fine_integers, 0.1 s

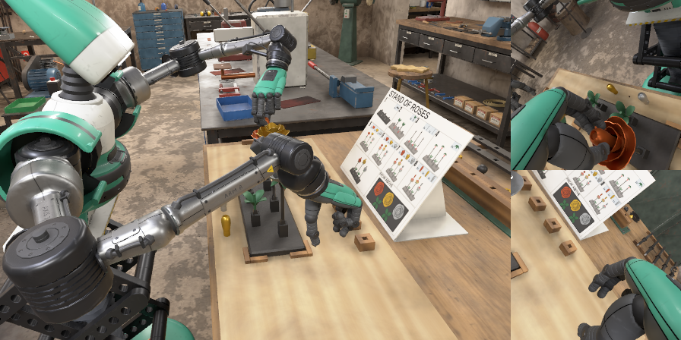R 550 -302 165, 1 0 -100, 90 44 1, 43, tips 15 18 125, 24 76 126, 6 76 125, -10 41 66, -21 39 60. L 495 124 243, 2 0 -100, 55 84 1, 15, tips 16 -32 124, 23 -62 125, 5 -62 125, -10 -43 56, -22 -41 51. Base. Camera 360 -895 598, 9 89 -44, 99 -12 -4
54952,-30209,16516,16647,26594,74,4330,1538,1751,12466,2369,7599,12589,604,7563,12543,-1024,4061,6589,-2117,3925,5955,49530,12377,24343,8947,29948,55,1549,1564,-3156,12402,2341,-6207,12487,547,-6202,12496,-1006,-4323,5591,-2184,-4142,5084,0,0,0

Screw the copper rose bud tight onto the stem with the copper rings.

54909,-30214,16508,16647,26602,88,4315,1525,1743,12465,2367,7516,12585,602,7569,12539,-1028,4067,6561,-2077,3932,5965,49443,12164,24394,15557,27214,90,20,1558,-4953,11800,2247,-5362,12210,557,-5454,12177,-1033,-4274,5612,-2117,-4057,5167,-8,-5,0
